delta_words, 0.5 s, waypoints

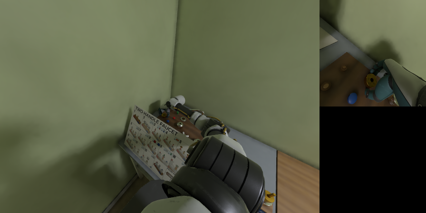R 37 663 622, 0 100 0, -80 0 60, 49, tips 15 15 124, 24 79 125, 6 79 125, -10 40 66, -21 39 60. Base. Head -48 42. Camera 689, 0 67 74, 100 0 0

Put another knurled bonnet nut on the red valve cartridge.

R left 1 down 1 tipaway 0 close 14t500506500i500495500m500492500l500500500 B500500500 E501500
